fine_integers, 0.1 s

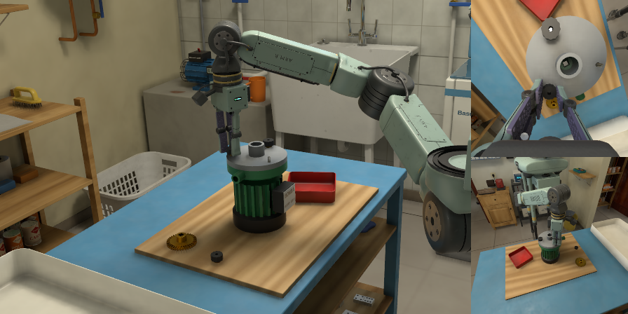R 746 -181 208, 0 0 -100, -81 58 0, 24. Base. Camera 170 943 676, 42 -83 -37, -90 -43 -6
74571,-18148,20829,14330,-27933,16,2374,0,0,0

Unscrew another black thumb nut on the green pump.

74669,-18130,20829,21175,-23183,24,1906,-9,-13,0
